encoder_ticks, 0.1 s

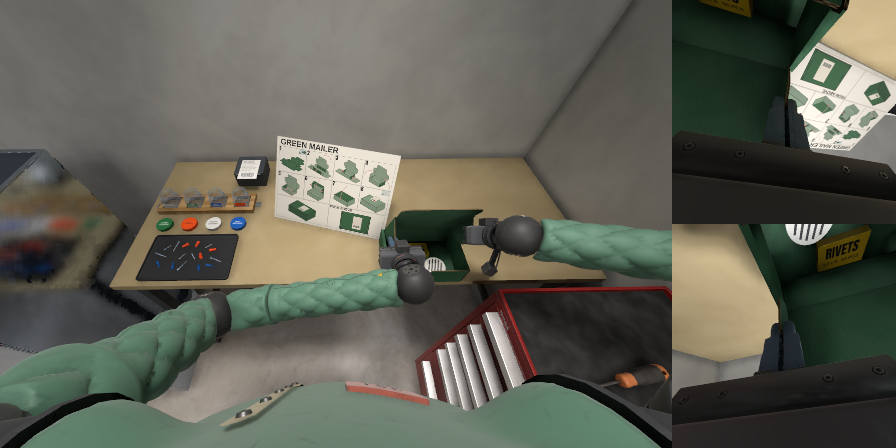R joints 64 82 -99 135 24 -56 80, 561 -412 163, 58 -2 -82, 6 100 1, 2. L joints 32 10 -81 115 -28 -98 77, 563 -191 145, 88 0 -48, -1 100 -1, 2. Torso joints 889. Base. Head -2 52. Camera 136 -11 791, 61 -2 -79, -4 -100 0
2773,2986,924,3583,2316,1411,2960,2,2412,2164,1123,3351,1729,929,2922,2,889,0,0,2048,2025,2639

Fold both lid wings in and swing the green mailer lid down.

2705,2991,900,3592,2060,1427,3106,0,2412,2179,1057,3323,1597,958,2978,0,890,0,0,2048,2025,2639
